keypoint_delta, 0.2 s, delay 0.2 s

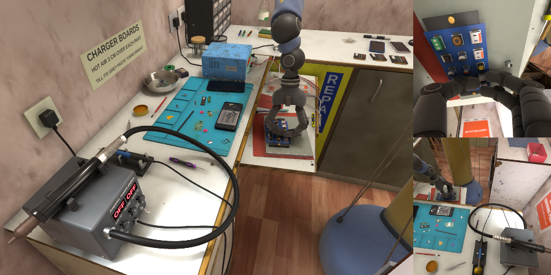R 265 591 669, 1 95 -31, 94 -11 -31, 2, tips 0 -15 159, 15 14 161, -15 6 158. Base. Camera 1382, -2 66 75, 100 4 0

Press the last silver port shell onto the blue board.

R501486500492501501511499498t500497500i500503500m500508501 B500500500
